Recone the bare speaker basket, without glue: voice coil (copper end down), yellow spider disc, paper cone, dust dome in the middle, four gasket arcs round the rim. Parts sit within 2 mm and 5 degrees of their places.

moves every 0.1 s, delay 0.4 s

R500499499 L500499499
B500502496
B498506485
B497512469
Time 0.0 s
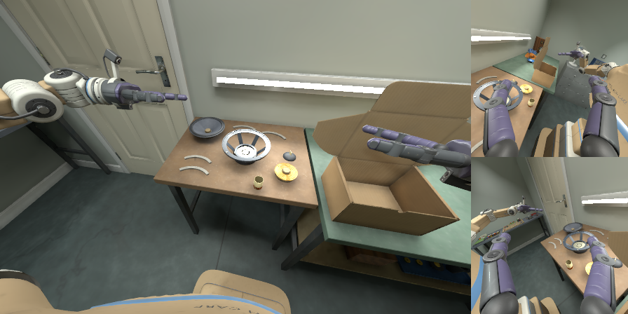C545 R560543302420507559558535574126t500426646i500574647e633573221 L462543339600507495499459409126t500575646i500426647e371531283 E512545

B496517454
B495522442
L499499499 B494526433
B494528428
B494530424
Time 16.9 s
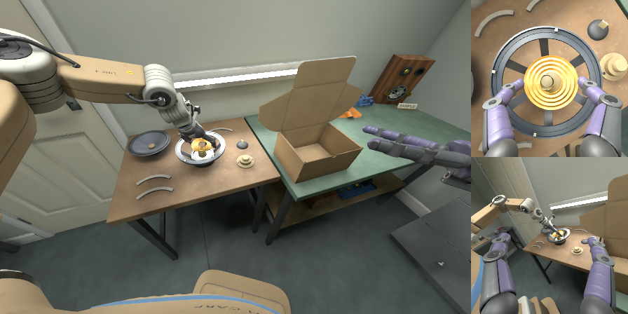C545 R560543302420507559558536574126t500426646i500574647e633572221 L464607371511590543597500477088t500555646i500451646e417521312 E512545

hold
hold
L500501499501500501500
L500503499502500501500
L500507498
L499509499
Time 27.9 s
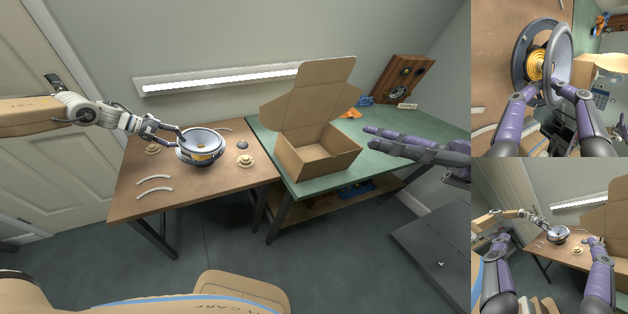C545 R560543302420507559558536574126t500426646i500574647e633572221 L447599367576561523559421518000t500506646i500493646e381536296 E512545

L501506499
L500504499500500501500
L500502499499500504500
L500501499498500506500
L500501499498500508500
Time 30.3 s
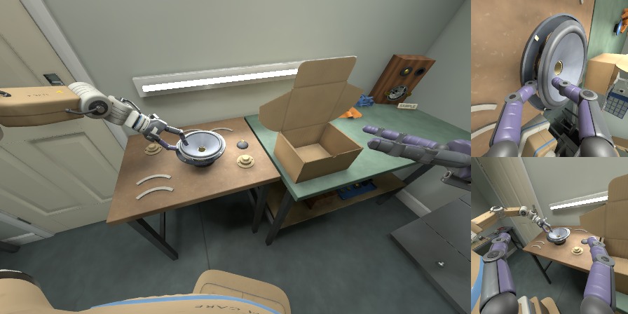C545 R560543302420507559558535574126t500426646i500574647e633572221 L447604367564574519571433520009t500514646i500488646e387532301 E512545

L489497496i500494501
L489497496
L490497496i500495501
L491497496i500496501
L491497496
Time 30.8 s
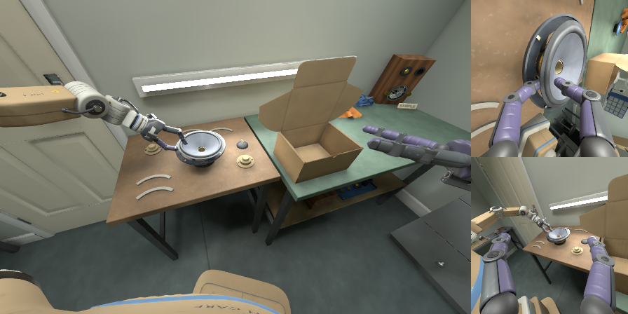C545 R560543302420507559558536574126t500426646i500574647e633572221 L445604367564574519571433521013t500516646i500487646e386532300 E512545

L491497496i500498501
L491497496i500499501
L490495496i500503500
L486489494
L483482493
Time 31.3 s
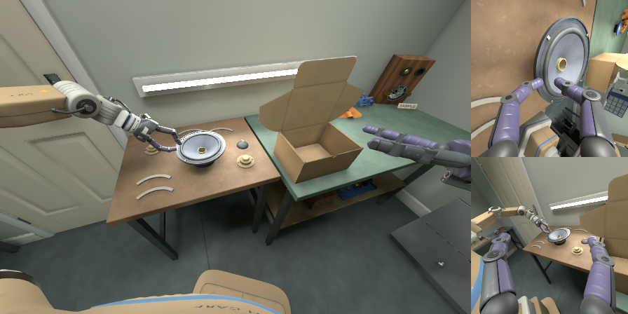C545 R560543302420507559558536574126t500426646i500574647e633572221 L440603365564574519571433521018t500516646i500481647e384531297 E512545

L485479494i500502499e495497494
L489481496
L494488497
hold
hold
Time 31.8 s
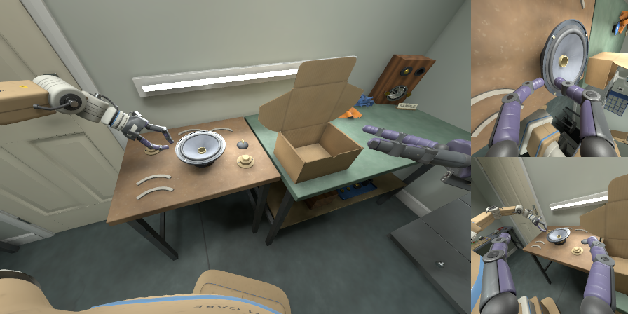C545 R560543302420507559558535574126t500426646i500574647e633572221 L433598363564574519571433521016t500516646i500483647e380530294 E512545

hold
hold
L501489499501499506500
L501480499503497513500
L503474498505495523500
L504475497507494530500
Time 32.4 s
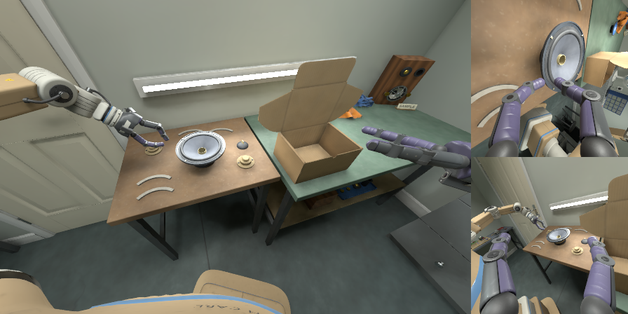C545 R560543302420507559558536574126t500426646i500574647e633573221 L431595363564574519571433521015t500516646i500485646e379530292 E512545

L504478498508494534500
L503485498508494533500e538464515
L503492499506495527500
L502497499504496518500
L500499499502498509500
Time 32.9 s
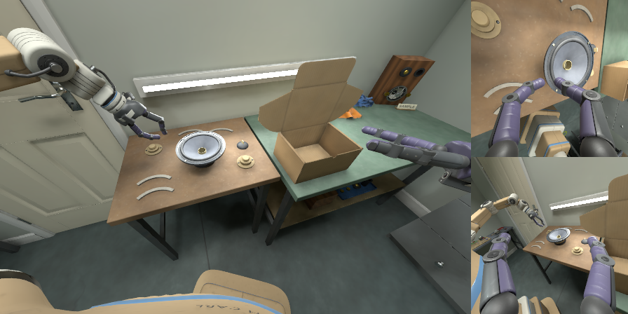C545 R560543302420507559558535574126t500426646i500574647e633573221 L431586363534589529589459522015t500516646i500485646e382520293 E512545

hold
hold
hold
hold
hold
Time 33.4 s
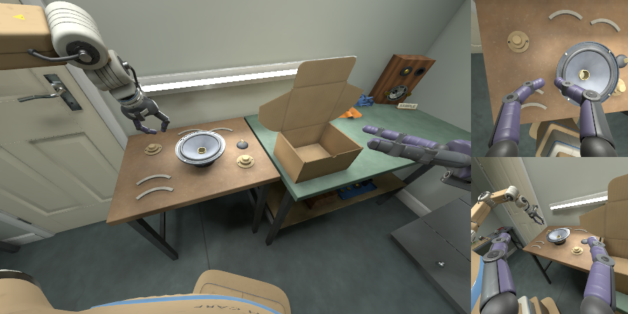C545 R560543302420507559558536574126t500426646i500574647e633572221 L431583363500593537596490526015t500516646i500485646e395508298 E512545

B501503496
B502510486
B505520472
B509530458
B512539446
B514547436
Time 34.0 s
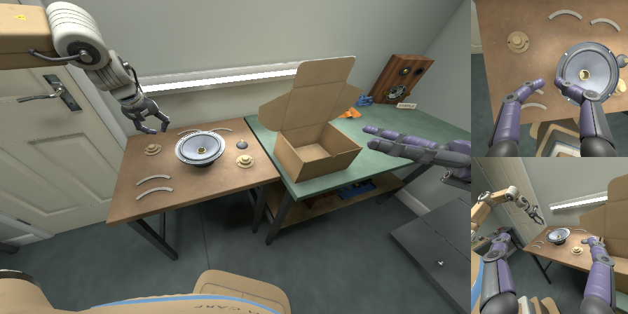C545 R560543302420507559558536574126t500426646i500574647e633572222 L431583363500593537596490526015t500516646i500485646e395508297 E512545

B516552428
B517555423
B517554425
B516553426
B514547435
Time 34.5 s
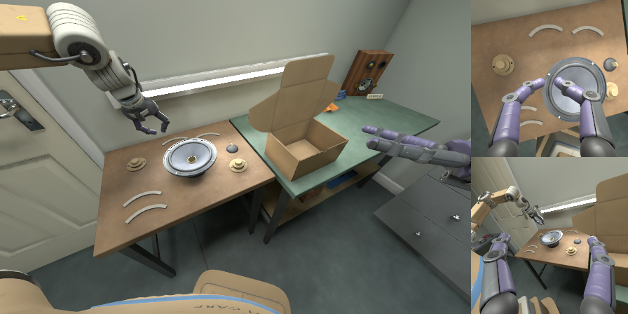C545 R560543302420507559558536574126t500426646i500574647e635572224 L431583363500593537596490526015t500516646i500485646e396508294 E512545

L501498498501500500500 B512541443
B510534454
L501498498 B507523468
B503512483
hold
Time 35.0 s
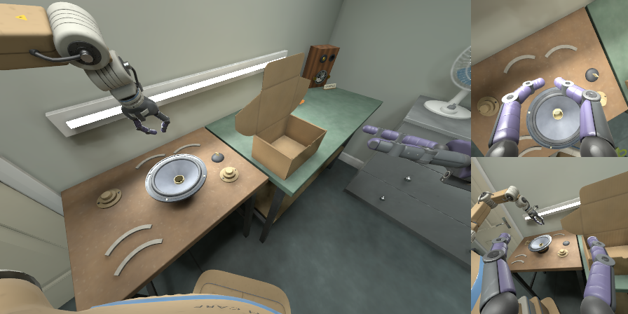C545 R560543302420507559558535574126t500426646i500574647e636572223 L431583363500593537596490526015t500516646i500485646e396508295 E512545

hold
hold
hold
hold
hold
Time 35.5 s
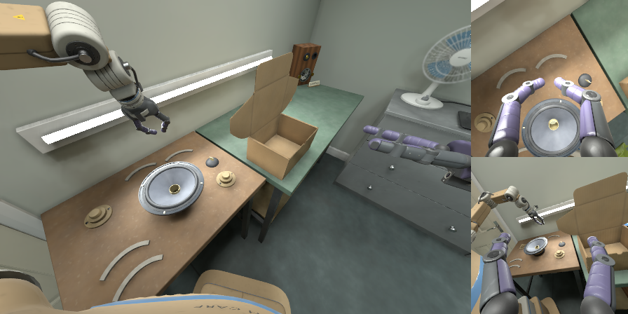C545 R560543302420507559558536574126t500426646i500574647e633573220 L432583362500593538596489526015t500516646i500485646e395508298 E512545

hold
Lt500501501i500499501
Lt500510504i500490503
Lt500526505i500471505
Lt500543503i500453502
Lt500548497i500452497
Li500466495
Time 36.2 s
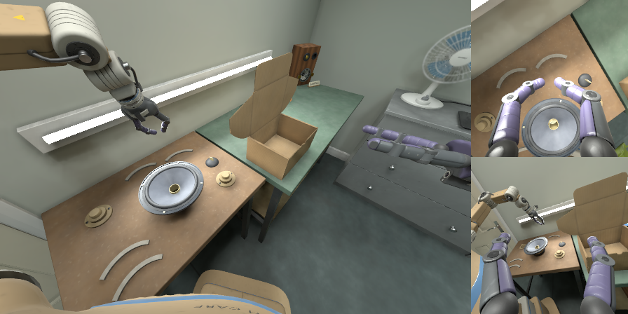C545 R560543302420507559558535574126t500426646i500574647e633572221 L431583362500593538596489526015t500516646i500484646e395508298 E512545

Lt500518495
hold
hold
L504497500499494496500t500493500i500506499
L510497501498487492500t500487500i500512499
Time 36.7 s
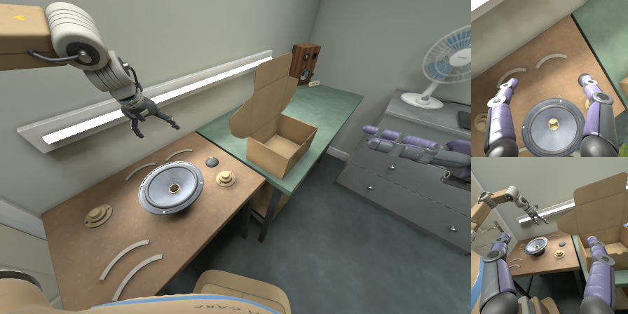C545 R560543302420507559558536574126t500426646i500574647e633572221 L431583363500593538596489526120t500569648i500432649e395508298 E512545

L520504502496478487500t500487500
L529514504495470483500t500490500i500511500
L536524505495465481500t500493500i500512500
L541531506495462481500t500495500i500513500
L542535506494461481500t500495500i500512500
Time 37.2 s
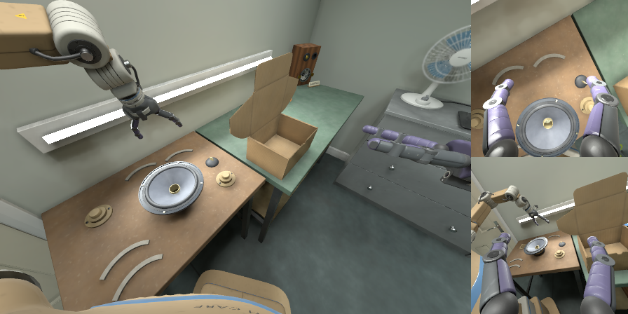C545 R560543302420507559558535574126t500426646i500574647e633572221 L433583363502593537593485534119t500568646i500433647e396508298 E512545

L542536505492462480500t500494500i500512496
L539536505488464480500t500493500i500512491
L536536506484465479500t500492499i500513485
L532535506483468481500t500492498i500512488
L528532504483472483500t500492494i500511492
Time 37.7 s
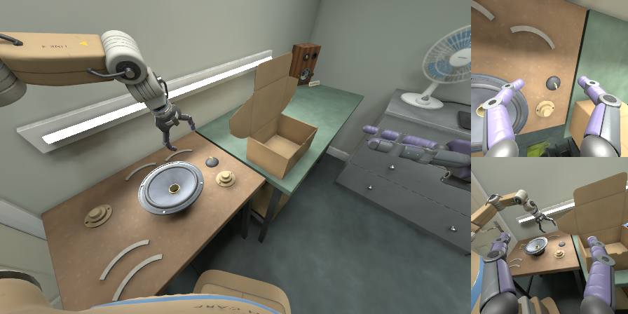C545 R560543302420507559558536574126t500426646i500574647e633572221 L452596366511594531547468582089t500556646i500451646e406518308 E512545

L520525502487478488500t500492492i500511497
L511517501492485492500t500490489i500507499
L504508500497493496500t500488489i500505500
Lt500490492i500505500
L499498499500500500500t500493496
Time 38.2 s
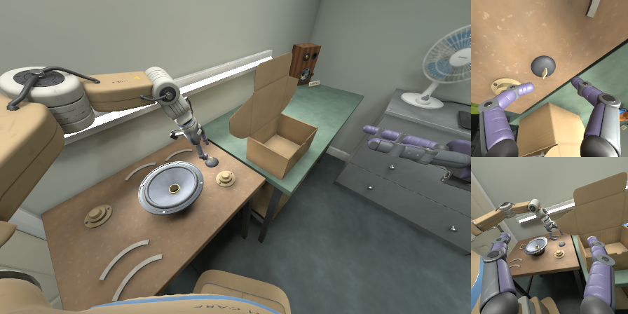C545 R560543302420507559558536574126t500426646i500574647e633572221 L471615369528595516483489598057t500543644i500470632e420534315 E512545

Lt500495499
Lt500495500
L499499499t500493500i500505500
L499502498500497500500t500495500
L499505497500493499500t500496500i500505500
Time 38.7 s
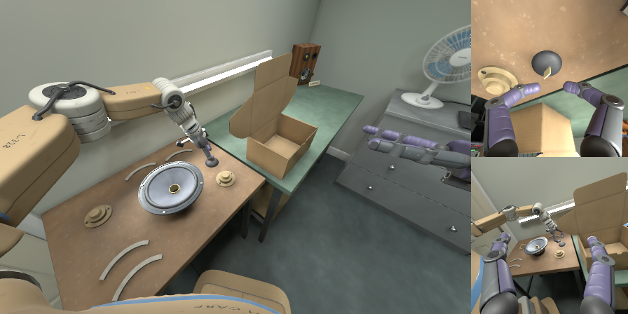C545 R560543302420507559558535574126t500426646i500574647e633572221 L474620369532594513469498595032t500528630i500479631e423539315 E512545

L498509496499491499500t500497500i500505500
L497512496499491499500t500497500i500505500
L499511497499493499500t500496500i500505500
L499510498t500496500i500505500
L499506499500498500500t500495500i500505500
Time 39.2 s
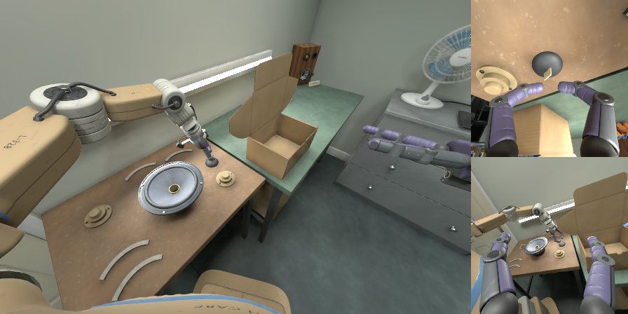C545 R560543302420507559558536574126t500426646i500574647e633572221 L474621369532594514465498594019t500520630i500485631e422540315 E512545

Lt500496500i500505500
L499499498500500500500t500495500i500505500
Lt500495500i500503500
Lt500495500
Lt500500499i500503498
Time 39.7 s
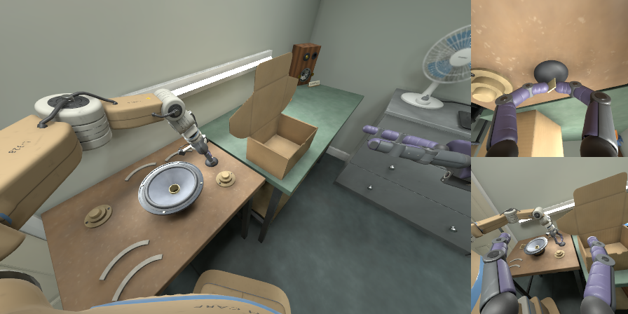C545 R560543302420507559558536574126t500426646i500574647e633572221 L474627368531594516455500589007t500515630i500491631e421544315 E512545

Lt500499498i500506496
hold
Lt500497498i500506497
hold
L500497499
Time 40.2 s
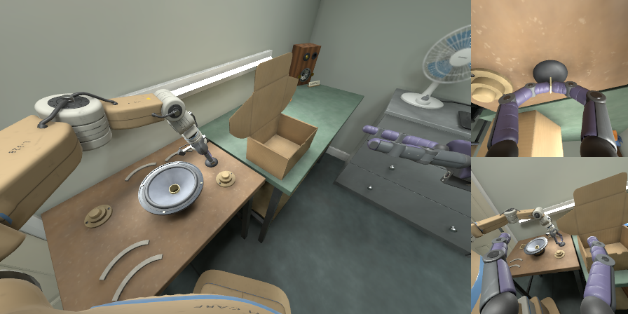C545 R560543302420507559558536574126t500426646i500574647e633572221 L474627368531594516455500589000t500510631i500494631e421544315 E512545

L499490499
L499481498
L497471495
L494462490e488476499
L489457481500499500500
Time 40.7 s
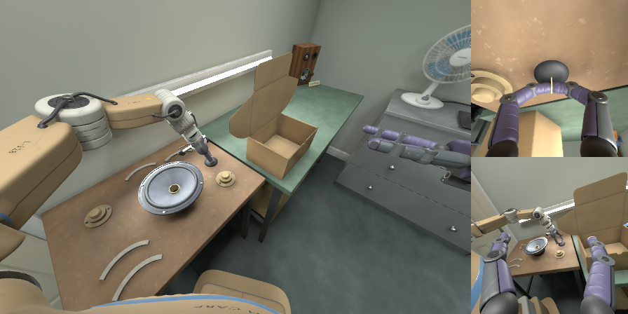C545 R560543302420507559558536574126t500426646i500574647e633572221 L474627368531594515455500589000t500511630i500496630e421544315 E512545

L483456472500498500500
L478461463499498500500
L475469458499498500500
L473478453
L471486451499498501500e461492477
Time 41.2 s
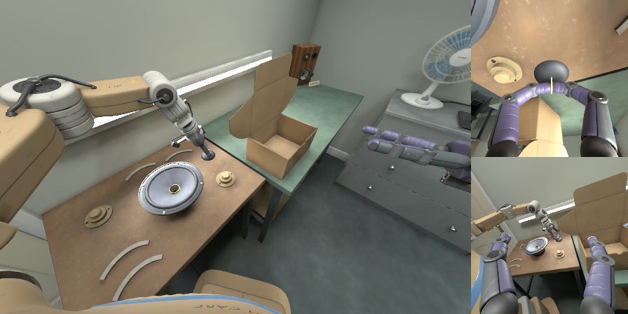C545 R560543302420507559558536574126t500426646i500574647e633573220 L472612364531594516455500589000t500511630i500496630e414535313 E512545

L470496449e462493474
L472506451498498500500e466500474
L476517458
L481524468499499500500
L488524480
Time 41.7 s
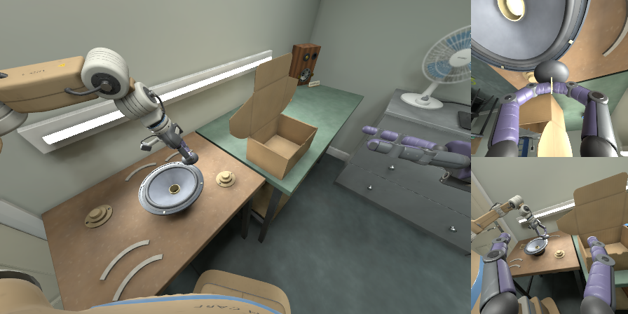C545 R560543302420507559558536574126t500426646i500574647e633573221 L459597343530594518451499587000t500511630i500496630e392529303 E512545

L493518490
L497509496499500500500
hold
L500499499
hold
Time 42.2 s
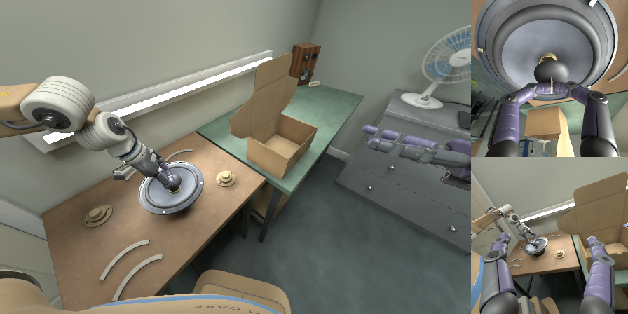C545 R560543302420507559558535574126t500426646i500574647e633572221 L448606325530594518449499586000t500511630i500496630e379532293 E512545

hold
L501501499
L502503499499500499500
L502505498
L502505498
L501505499
L500504499
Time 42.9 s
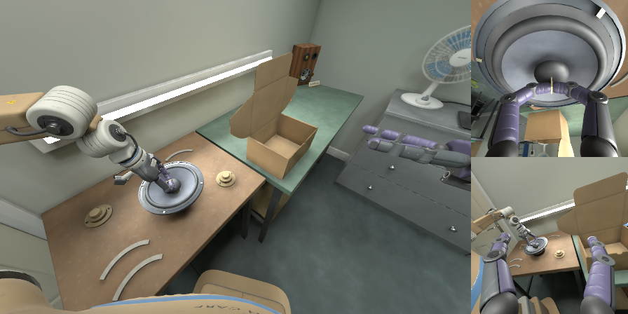C545 R560543302420507559558535574126t500426646i500574647e633572221 L448609324530594518449500586000t500511630i500496630e378534293 E512545

L500502499
hold
hold
hold
Lt500498499i500503499
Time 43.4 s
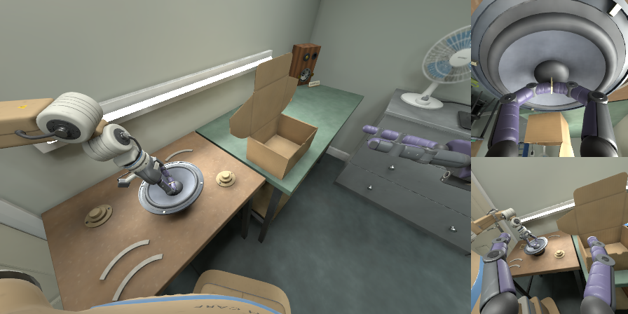C545 R560543302420507559558536574126t500426646i500574647e633572221 L448612324530594517449501586000t500511630i500496630e378535293 E512545

Lt500501500i500501500
Lt500502500i500498500
Lt500504500i500496500
Lt500508500i500488500
Lt500507500i500489500
Lt500501500i500492500
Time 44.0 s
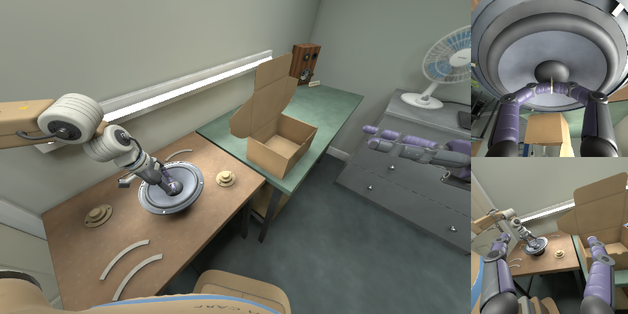C545 R560543302420507559558536574126t500426646i500574647e633572221 L449612324530594517449501586000t500512630i500496631e378536293 E512545

Li500497500
hold
hold
E508500
E532500
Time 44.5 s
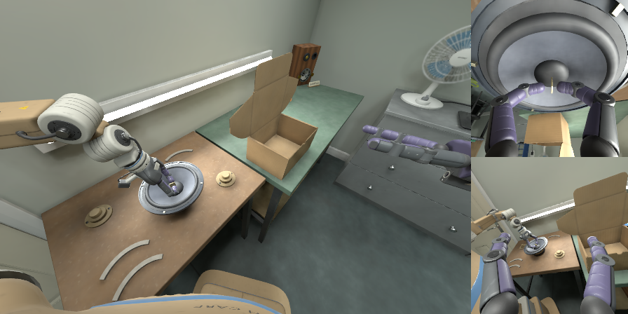C545 R560543302420507559558536574126t500426646i500574647e633572221 L449612324530594517449501586017t500518630i500485631e378536293 E512545

E565499
E595499
E611499
E605499
E580499
hold
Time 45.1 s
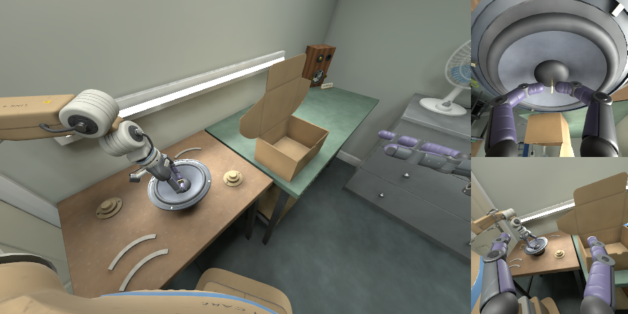C545 R567543296426507567565536567126t500426646i500574647e632572208 L458612328532594513458501591015t500516630i500484631e386536305 E518545

hold
hold
hold
hold
hold
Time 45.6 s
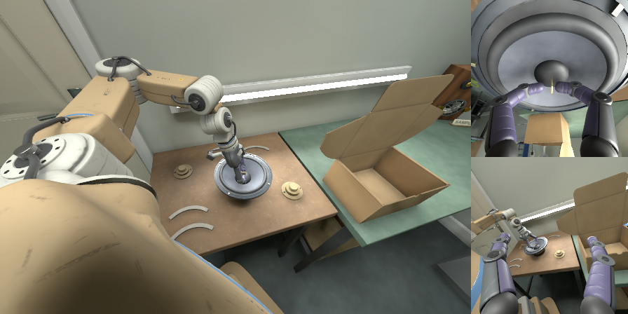C545 R591543257466507594589536530126t500426646i500574647e607573148 L510612336535594497505501600015t500516630i500484631e435536349 E545545

hold
L499489499t500507500i500493500
L500480502500499500500
L503474513502497502500
L507474526505495505500e518481501
L511481540509493507500e528473500
L514490550513491507500e533474499
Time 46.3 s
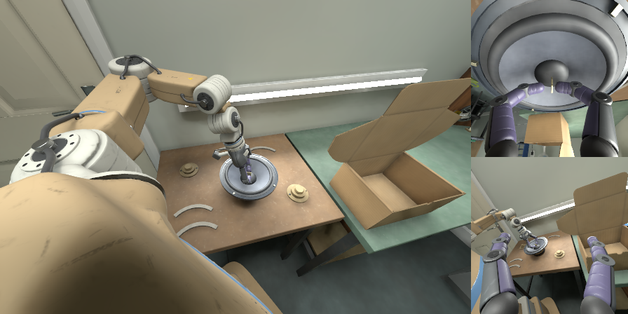C545 R592543254468507595589536527126t500426646i500574647e605573146 L512611336534594496507501600018t500518630i500484631e437535351 E547545

L515497555513491505500e531483499
L514503557511491503500e526495500
L513509556505492501500e524505501
L513514556499493501500e527510501
L512519552496494501500
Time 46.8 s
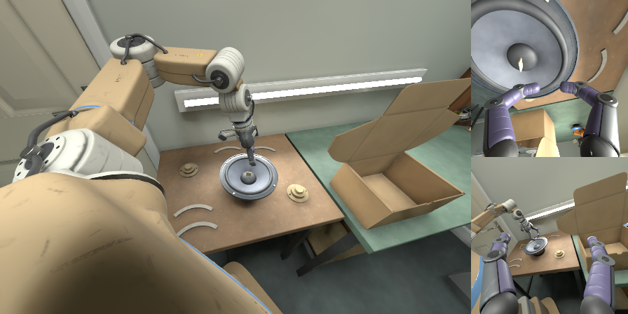C545 R592543254468507595589536527126t500426646i500574647e605573146 L517601352527596510498491600029t500523630i500478631e446525351 E547545

L511524547494494502500
L509530539496494503500
L507534530498496503500
L504532518500497502500
L502525509
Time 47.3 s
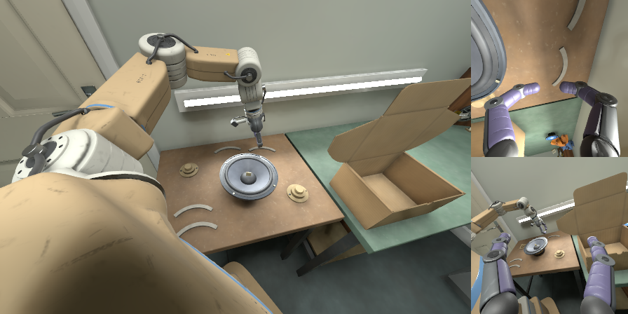C545 R592543254468507595589535527126t500426646i500574647e605573146 L524607380520596517485486598029t500523630i500478631e461526350 E547545

L500515502
hold
L499500499501500500500
hold
Lt500496500i500503500
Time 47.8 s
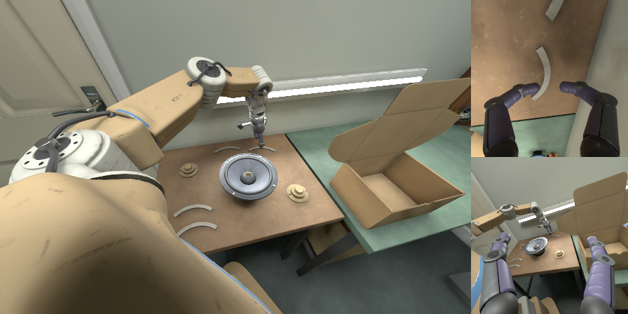C545 R591543254468507595589536527126t500426646i500574647e605573145 L527622394515598513479490597029t500523630i500478631e480538346 E547545

L498502498t500493500i500505500
L497507497t500494500i500505500
L497511497i500505500
L497512497500501500500t500498500i500505500
L497511497t500498500i500505500
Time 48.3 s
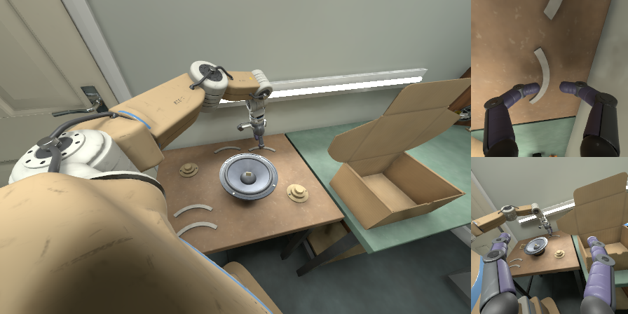C545 R591543254468507595589536527126t500426646i500574647e605573145 L527624395515598514479489597028t500523630i500478631e481539346 E547545

L498508498t500497500i500505500
L498505499t500497500i500505500
Lt500496500i500505500
Lt500496500i500505500
Lt500500499i500502499
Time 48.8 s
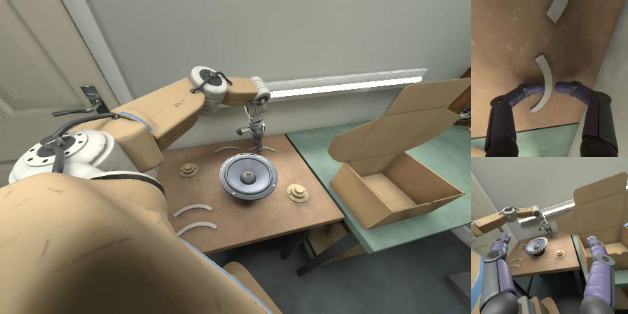C545 R592543254468507595589536527126t500426646i500574647e605573145 L527629394515598514480489597014t500516630i500485631e480542347 E547545

Lt500499498i500505497
Lt500498497i500506495
Lt500496498i500506496
Li500507496
Lt500495498
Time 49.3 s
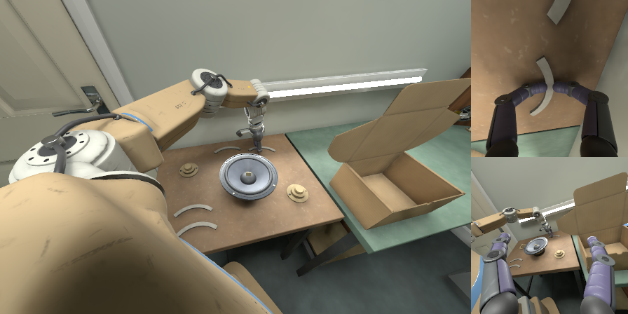C545 R592543254468507595589535527126t500426646i500574647e605573146 L526631394515598514480489597007t500513631i500489632e480543347 E547545

Li500508496
Lt500494497i500509495
hold
hold
L498499498
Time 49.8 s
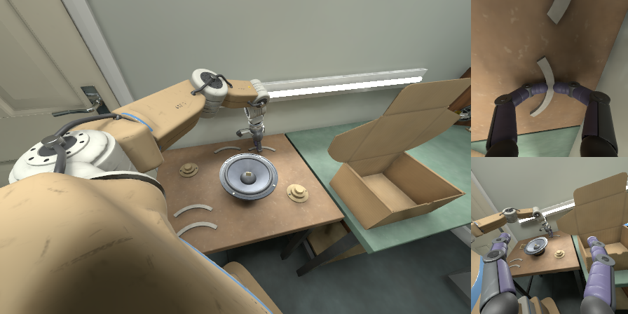C545 R592543254468507595589536527126t500426646i500574647e605573146 L527631394515598514480489597007t500513630i500490631e480543347 E547545

hold
hold
L498492498
L499484497500502500500
L499475493500506501500
L500469486500512502500
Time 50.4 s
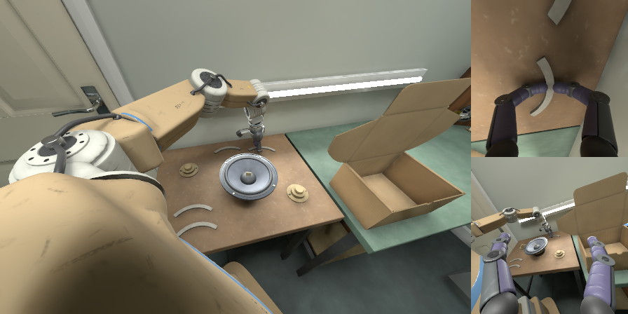C545 R592543254468507595589536527126t500426646i500574647e605573146 L526631394515598514480489597007t500513630i500490631e480543347 E547545

L501463474503521502500
L502460464506528502500
L502463457508531502500
L503466452508534503500
L504472451503535504500
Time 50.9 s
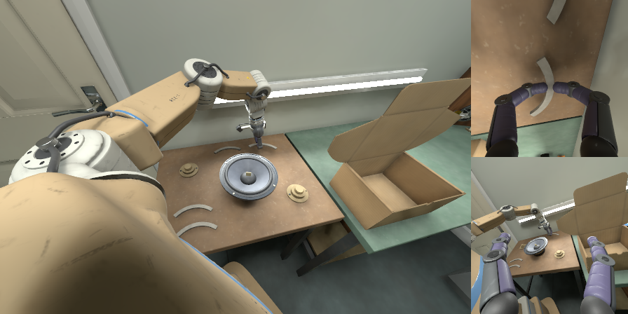C545 R591543254468507595589536527126t500426646i500574647e605573145 L527622391515598513488489599007t500513630i500490631e477536348 E547545

L505477451497536506500e506478493
L505484455490534508500e515484492
L504491460487532508500e522491492
L504501464486530506500
L503510470488527503500
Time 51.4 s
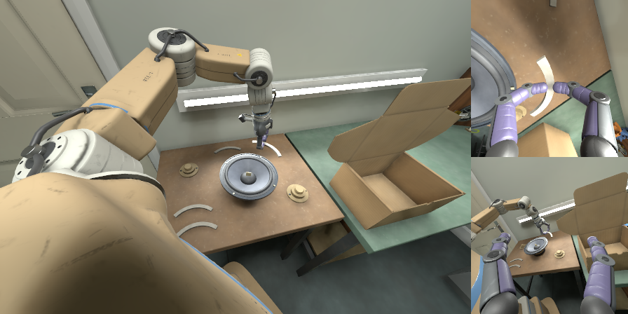C545 R592543254468507594589535528126t500426646i500574647e605573146 L529604370519597515543478588007t500513630i500490631e465523349 E547545

L501515480492518501500
L500515490496510500500
L499509497499504500500
hold
hold
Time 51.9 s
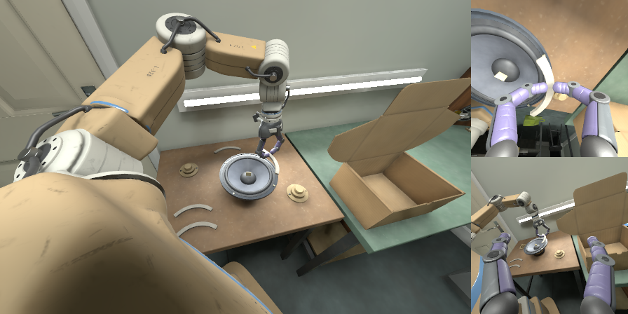C545 R592543254468507595589536527126t500426646i500574647e605573146 L531602349509599489585498553007t500513630i500490631e472519346 E547545

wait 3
L499499500
hold
L499499500
hold
Lt500495498i500510494
hold
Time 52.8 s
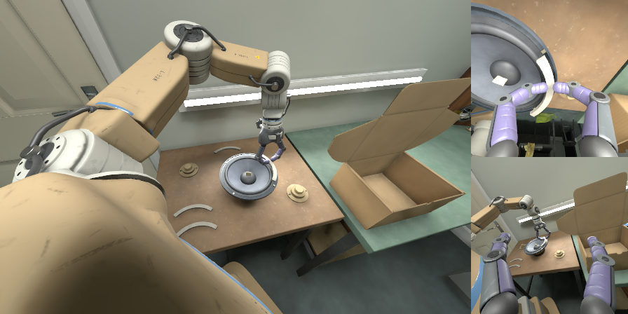C545 R592543254468507595589536527126t500426646i500574647e605573146 L531607347508599485589500545007t500513630i500490631e474521346 E547545

L499500499502500497500
L500502499503500495500
L499503499504500494500
L500503499503500495500
L499503499502500496500
L500503499
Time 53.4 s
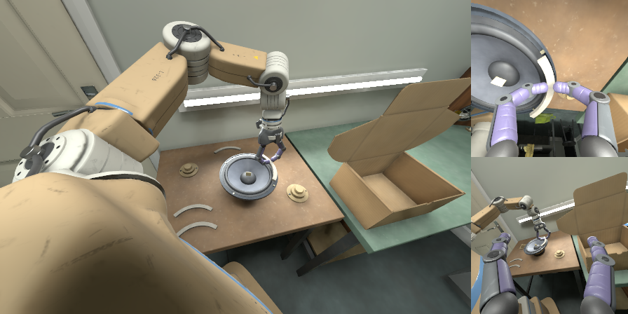C545 R592543254468507595589536527126t500426646i500574647e605573146 L531607347510599486589497545007t500514631i500490631e473521347 E547545

L499501499501500499500
hold
hold
hold
L498499499500499500500
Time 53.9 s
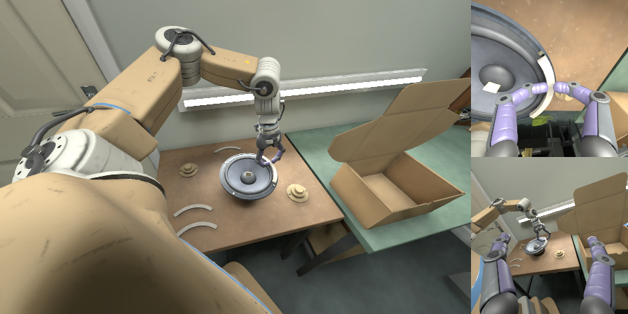C545 R592543254468507595589536527126t500426646i500574647e605573146 L532609347517598490589489544007t500514631i500490631e469523348 E547545

L498499499500498500500
hold
hold
L499497499t500496497i500507496
Lt500498499i500502499
L499497500t500501500i500499500
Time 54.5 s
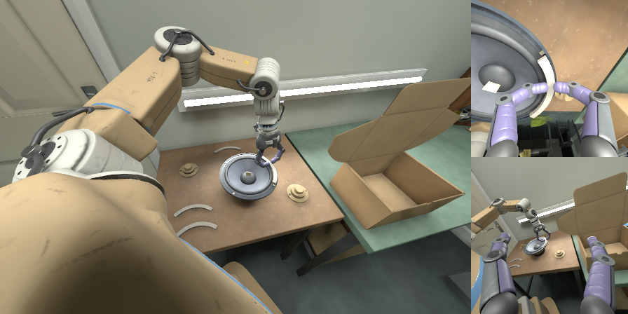C545 R592543254468507595589536527126t500426646i500574647e605573146 L532609347517598491588489546007t500514631i500490631e468523348 E547545

Lt500504500i500497500
Lt500505500i500495500
Lt500502500i500495500
Li500496500
L499497499
L499490499
